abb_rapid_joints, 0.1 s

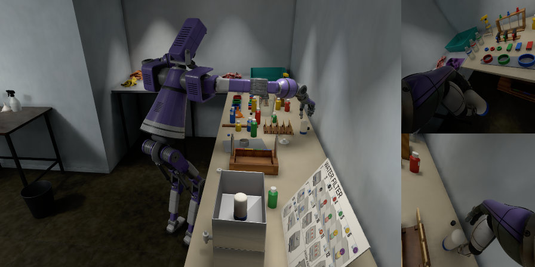R joints 120 75 -111 55 101 -40 -1, 524 -642 127, 0 -1 -100, 94 -35 1, 57, tips 15 11 124, 24 83 126, 6 83 126, -10 40 66. L joints 116 64 -83 105 70 -68 40, 562 270 232, 0 0 -100, -100 8 0, 34, tips 15 -21 124, 24 -71 125, 6 -71 125, -10 -43 56. Torso joints 438. Base. Camera -1168 -1187 818, 69 58 -43, 63 -78 -4
T_ROB_R: MoveAbsJ [119.9,75.4,-111.2,55.2,101.2,-39.8,-1.2], vmax, fine, tool0;
T_ROB_R: g_MoveTo 57.2;
T_ROB_R: Set_thumb [14.5,10.8,124.3];
T_ROB_R: Set_index [23.8,83.1,125.6];
T_ROB_R: Set_middle [6.5,83.1,125.6];
T_ROB_R: Set_ring [-9.8,40.2,65.8];
T_ROB_L: MoveAbsJ [116.4,63.9,-83.1,105.2,69.7,-68.2,39.6], vmax, fine, tool0;
T_ROB_L: g_MoveTo 34.3;
T_ROB_L: Set_thumb [14.9,-21.3,124.3];
T_ROB_L: Set_index [23.8,-70.7,125.4];
T_ROB_L: Set_middle [5.8,-70.6,125.4];
T_ROB_L: Set_ring [-9.9,-43.1,55.7];
Set_torso [438.0];
Set_base [0.0,0.0,0.0];

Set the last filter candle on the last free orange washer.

T_ROB_R: MoveAbsJ [117.7,74.8,-111.1,54.6,102.5,-38.0,-1.6], vmax, fine, tool0;
T_ROB_R: g_MoveTo 57.4;
T_ROB_R: Set_thumb [14.6,10.6,124.3];
T_ROB_R: Set_index [23.8,82.9,125.6];
T_ROB_R: Set_middle [6.5,83.2,125.6];
T_ROB_R: Set_ring [-9.9,40.2,65.5];
T_ROB_L: MoveAbsJ [116.4,63.8,-83.1,105.1,69.8,-68.3,39.6], vmax, fine, tool0;
T_ROB_L: g_MoveTo 19.6;
T_ROB_L: Set_thumb [17.1,-47.2,117.1];
T_ROB_L: Set_index [22.7,-57.6,122.3];
T_ROB_L: Set_middle [5.8,-59.7,122.1];
T_ROB_L: Set_ring [-9.9,-43.1,55.6];
